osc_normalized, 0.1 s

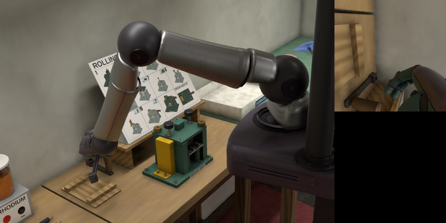R 636 30 97, 11 -76 -64, 99 14 0, 38, tips 15 20 124, 24 73 125, 6 73 125, -10 40 66, -21 39 60. Camera -195 950 798, 48 -77 -42, -86 -50 -6

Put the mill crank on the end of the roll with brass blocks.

[0.000, -0.022, -0.053, 0.000, 0.000, 0.000, 0.21, 0.000, 0.000, 0.000, 0.000, 0.000, 0.000, 0.000, 0.000, 0.000, 0.000, 0.000, 0.000, 0.000, 0.000, 0.000]
